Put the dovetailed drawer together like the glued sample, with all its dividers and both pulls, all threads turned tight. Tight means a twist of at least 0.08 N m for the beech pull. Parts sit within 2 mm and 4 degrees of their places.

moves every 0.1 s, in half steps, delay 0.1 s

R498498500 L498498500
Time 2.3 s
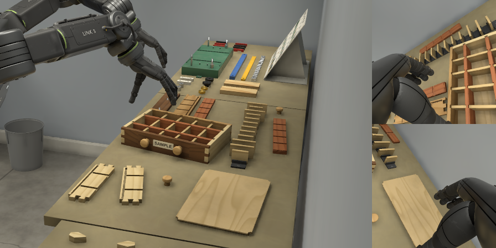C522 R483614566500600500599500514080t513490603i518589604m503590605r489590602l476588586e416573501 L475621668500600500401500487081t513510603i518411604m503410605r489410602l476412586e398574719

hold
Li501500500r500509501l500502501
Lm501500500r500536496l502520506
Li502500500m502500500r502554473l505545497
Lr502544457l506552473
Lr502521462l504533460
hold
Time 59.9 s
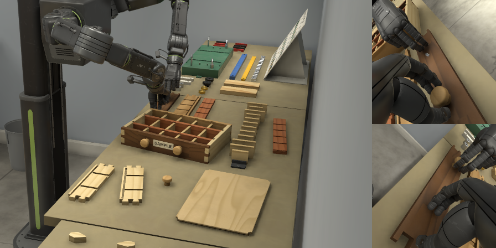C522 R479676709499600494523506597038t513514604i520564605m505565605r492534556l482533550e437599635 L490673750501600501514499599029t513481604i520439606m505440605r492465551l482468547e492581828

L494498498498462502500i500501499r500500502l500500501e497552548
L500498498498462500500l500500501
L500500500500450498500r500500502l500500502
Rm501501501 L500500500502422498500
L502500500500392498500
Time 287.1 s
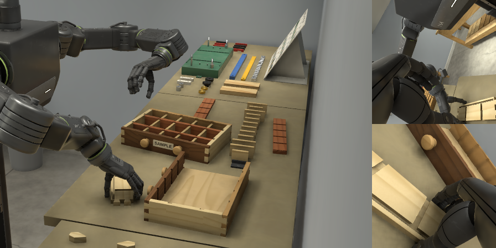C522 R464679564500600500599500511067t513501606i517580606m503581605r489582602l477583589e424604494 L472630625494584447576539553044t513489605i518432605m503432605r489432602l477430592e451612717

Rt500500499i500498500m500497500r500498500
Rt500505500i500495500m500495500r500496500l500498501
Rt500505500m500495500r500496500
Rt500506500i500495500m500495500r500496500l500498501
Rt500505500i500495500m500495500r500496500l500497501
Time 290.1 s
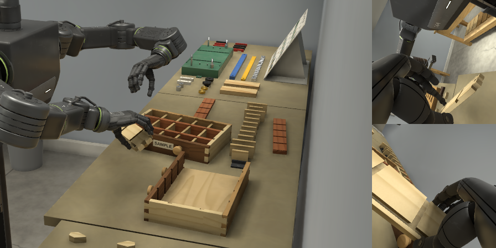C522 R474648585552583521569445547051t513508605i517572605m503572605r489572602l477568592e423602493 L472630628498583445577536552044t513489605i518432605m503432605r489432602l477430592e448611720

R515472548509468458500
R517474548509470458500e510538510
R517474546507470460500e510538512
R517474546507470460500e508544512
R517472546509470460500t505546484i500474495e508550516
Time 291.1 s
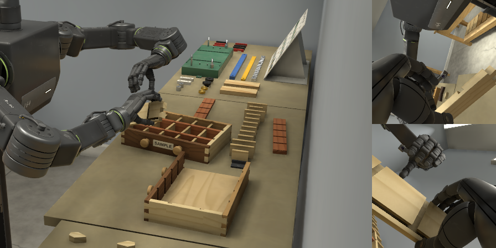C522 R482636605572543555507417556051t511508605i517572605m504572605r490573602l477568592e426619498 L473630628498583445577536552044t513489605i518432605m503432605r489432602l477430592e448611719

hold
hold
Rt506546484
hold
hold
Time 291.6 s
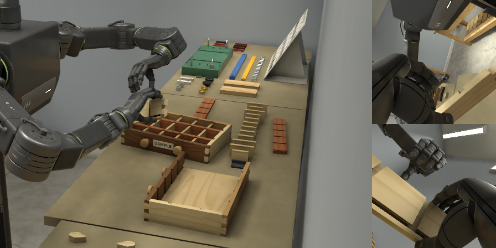C522 R482635607572539557502417555051t511508605i517572605m504572605r490573602l477568592e427621499 L473630628498583445577536552044t513489605i518432605m503432605r489432602l477430592e448611720

L496506494500498500500t500494500i500505500m500505500r500505500l500505500
L494516486500496500500
L491530476500494502500i500505500m500505500r500505500
L491542468498492504500t500495500i500505500m500505500r500505500l500504500
L493548464t500496500i500505500m500505500r500505500l500504500
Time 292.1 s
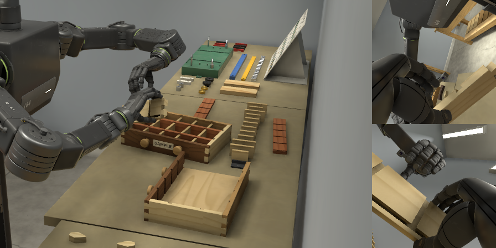C522 R482635607572539557502417555051t513508605i517572605m504572605r490572602l477568592e427621499 L472632627499583445576536553034t513484605i518437605m504437605r489436602l477435592e448612719

L495546466500494502500t500496500i500505500m500505500r500506500l500505500
L495536474t500495500i500505500m500505500r500506500l500505500
L496524482t500495500i500505500m500505500r500506500l500505500
Lt500495500i500505500m500505500r500506500l500505500
Lt500495500i500505500m500505500r500506500l500505500
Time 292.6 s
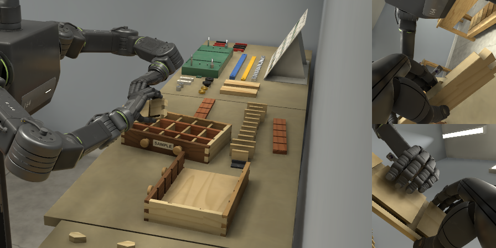C522 R482635607572539557502417555051t513508605i517572605m504572605r490572602l477568592e427621499 L472641621499583445574538556020t513478605i518445605m504444605r489445602l477442592e450616717

Lt500495500i500505500m500505500r500506500l500505500
Lt500495500i500505500m500505500r500506500l500505500
Lt500494500i500505500m500506500r500501499l500505500
Lt500499500i500506500m500506500l500505500
Lt501489496i500505498m500503498r500503499l500506500
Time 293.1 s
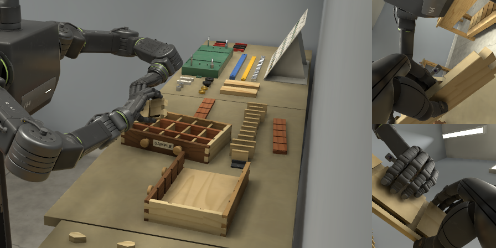C522 R482635607572539557502417555051t513508605i517572605m504572605r490572602l477568592e427621499 L471642620500583445574538556009t513473605i518451606m503451606r489451603l477449592e450616717

Lt503472487i499512494m500506496r501503499
Lt506458475i498519489m501509493r501505498l500502499
Lt506457472i498522488m501512493r501506497l501504499
Rt501525496i500486499m500492499r500497500 Lt506459473
R498498500t499500500i500499500m500499500r500501500
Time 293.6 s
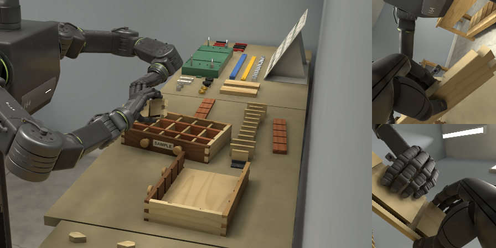C522 R483636607572540557502417555051t514508605i517572605m504572605r490572602l477568592e427621500 L471641620500583445574537556006t513471604i518452605m504452605r490452602l477452592e450616717

Rt500499500i500501500m500501500l500501500 Li498523488l502505498
Rt500499500i500502500m500502500r500502500l500502500
R496498498t500499500i500502500m500503500r500503500l500503500
Ri500503500m500503500r500503500l500503500 Lt504460474i498525486r500503499l501501500
R494496494t500492499i500508500m500508500r500508500l500506500
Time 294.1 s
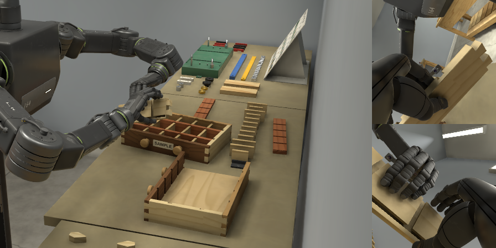C522 R483635607572539557502417555056t514505605i518574605m504574605r490574602l477570592e427621500 L471642620500583445574538556005t516469604i518451606m505453605r490455601l478456591e450616717

R488492490t499490499i500512500m500512500r500510500l500509498
R478488483t499493500i500508500m500508500 Lt502462475l499501500
R469484471498500502500i500502500m500502500r500503500l500506497
R469484459494498506500t500501500i500496500m500498500r500499500e463468463 L506500496502498500500
R479490447488498512500i500498499m500497500r500498500 L518504492506496500500
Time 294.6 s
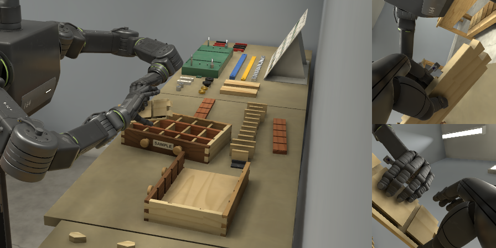C522 R480634604572540557502417555076t512496604i518584606m503585605r489585602l477578591e424620497 L471642620500583445574538556005t516469604i518451606m505452605r489454601l477456591e450616717

R498502442480496519500t500501500i500500499r500498500 L540508485512492502500t501462475i498527485r501503499l502502499
R522516437475496527500i500502498 L563514478520486503500
R538526435469496531500 L587520470528480505500e557498444
R548532435467496535500 L605524463534474507500
R552534435465496535500 L615526461538472507500t500462475l501500500
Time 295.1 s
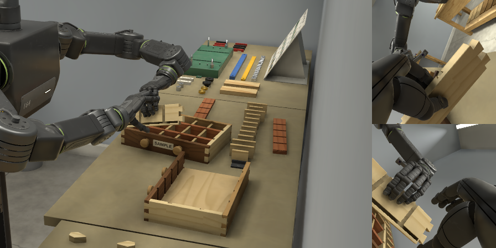C522 R481636593564557552511426566071t513497604i517580606m503582605r490582602l477579590e417611490 L481644617501588453569534564005t516469604i517451606m505453605r490455601l478457591e456617711

R552534435465494537500 L621528459540470507500
R552534435465494535500 L621528459540470505500
R552534435465496535500 L623528459540470505500e565466390
R552534435465496535500e531468521 L617526461538472505500e559458384
R552534437465496535500 L609524463536474503500t499462476e551448383
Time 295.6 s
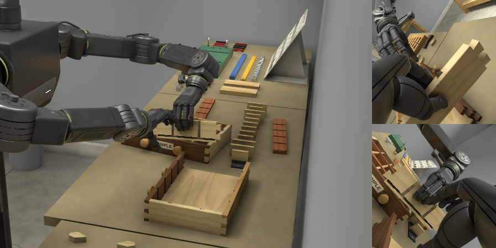C522 R491644579545581537524449583072t513497604i517581605m503582605r490582602l477579590e419601491 L506651610501598479553517583005t516469604i517451606m505453605r490455601l479457591e470615692

R554536437465496535500 L591520470530478503500e537456391
R554538437465496535500 L567512478524482501500e526468409
R554536439463496535500 L544506487e514480436
R552536439463496535500 L520502495508494498500
R550536443465496533500 L506500500
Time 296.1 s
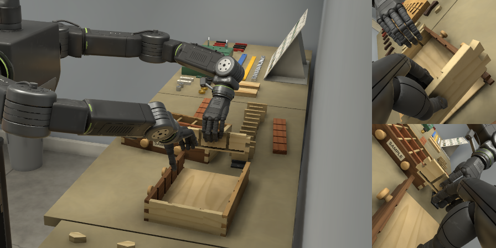C522 R503653565521596516530478593072t513497604i517581605m503582605r490582602l477579590e428597497 L523655605499600499540502592005t515469604i517451606m505453605r490455601l479457591e478607673

R547534447469496531500 Lt499462476m499511494l502501499
R539528455473496527500
R527520467480498519500
R515512480486498512500 Lt499462476m501511495l500499500
R506506490
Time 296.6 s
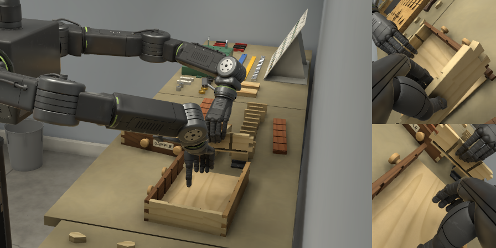C522 R511660554500600496529504595072t513497604i517581605m503582605r490582602l477579590e439596509 L525655605500600500539500592005t514469604i517451606m502453605r490455601l480456591e478606671

hold
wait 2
L498498500
hold
R498500502t500503500i500496500m500498500r500497500l500496502 L498500500
R498514502t500509500i500494500m500492500r500491500l500494502 L498506500498502500500
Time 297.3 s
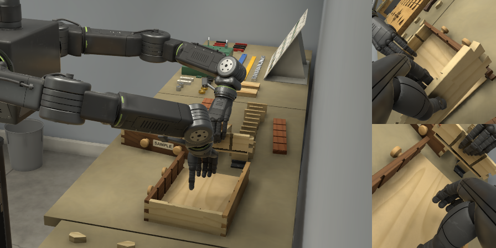C522 R512661553497600493529508595072t513497604i517581605m503582605r490582602l477579590e441597512 L525655605500600500539500592005t514469604i517451606m501453605r490454601l479455591e478606671

R498530502t500511500i500494500m500489500r500489500 L498518502498504500500t499462477m503512494l500500499
R496558500t500505500i500494500m500495500r500495500l500497500 L498536502496506502500
R496576500t500504500i500495500m500496500r500497500l500499500 L498554502494508502500
R496576500t500509500i500494501 L498564502492510502500m501511494l499499500
R496562500t500501500i500498500r500498500 L498564502494510500500
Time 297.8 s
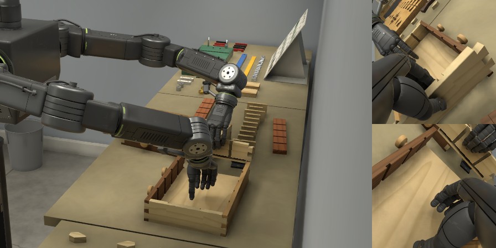C522 R512670553497600493529508595052t513507605i517572605m504573605r490572602l477573592e441601513 L525662605499600497543503590005t513470604i517452605m504452605r490453602l479454591e478610670

R496540498t500507500i500495500m500497500r500499500 L496554500496506500500
R496522498t500497500i500501500m500499500 L496542498498504500500
R496512498 L496530498
L496520496
R496510498498500500500 L498512496
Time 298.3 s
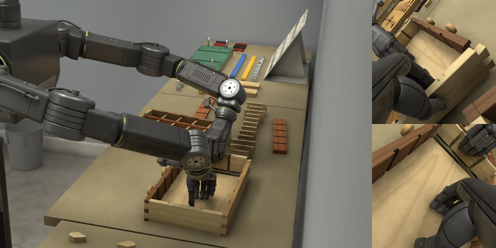C522 R512676553498600493529507595047t513509605i517569605m504570605r490571602l477573592e442606514 L525672605498600495546505589005t513470604i517452605m504452605r490453602l478453591e478616666

Ri501503500
hold
Ri501504500
hold
Rm499501501
R496510498i501505501 L498498500
L498498502502498500500
Ri501505500 L498496502504494498500
Ri501505500 L498496504506492498500
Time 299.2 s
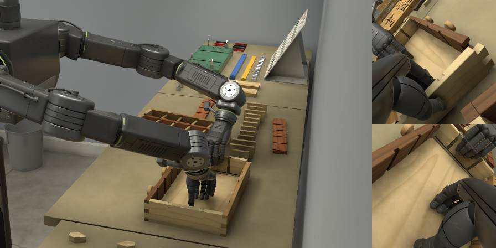C522 R512676553499600494529506595049t513508605i518569606m503571605r490571602l477573592e442606513 L525673605498600495546505589005t513470604i517452605m504452605r490453602l478453591e478617665

Ri501505500 L498496504506490498500
Ri501506500 L498496504506492498500
L498498504506494498500
L498498502e502490502
Rm499500501 Lt502461476
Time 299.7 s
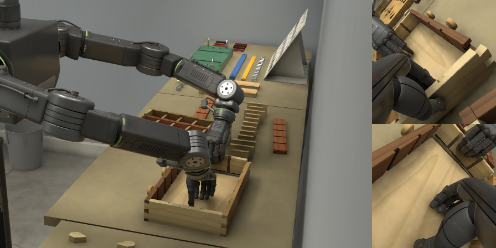C522 R512676553499600494529506595049t513508605i518570605m503571605r490571602l477573592e442606513 L525672606500600499540501591006t512470604i517452605m504452605r490453602l478453591e478616668

hold
hold
hold
Ri500505500m500500501 L500500498498496500500
L498500496498494500500
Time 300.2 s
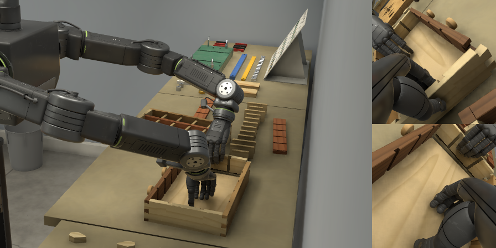C522 R512676553499600494529506596050t513508605i518571605m503571605r490571602l477573592e442607513 L525672606500600500540500592006t512470604i517452605m504452605r490453602l478453591e478615669

L498502496498492498500
L498502496498492498500
hold
L498500498500496500500
hold
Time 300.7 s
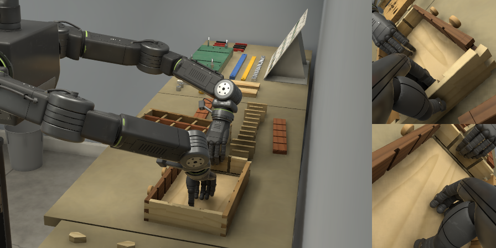C522 R512676553499600494529506596050t513508605i518571605m503571605r490571602l477573592e442607513 L525673605501600499535501594006t512470604i517452605m504452605r490453602l478453591e478615670

hold
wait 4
L500500502
Rm500499501
Ri499505500
L500498500t503461476i498525486m500511495r500505498
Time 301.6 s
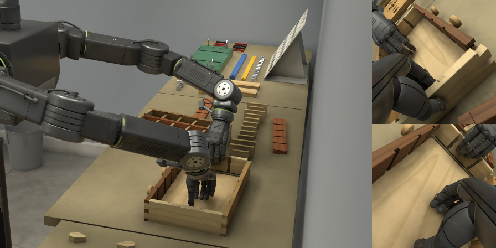C522 R512676553499600494529506596050t513508605i518571605m503571605r490571602l477573592e442607513 L525673605501600499535500594006t512470604i517452605m504452605r490453602l478453591e478615670

hold
hold
L498500494500498498500i497524487
Ri500504500 L496502488500494498500
L496502488
Ri500503500 L496502490
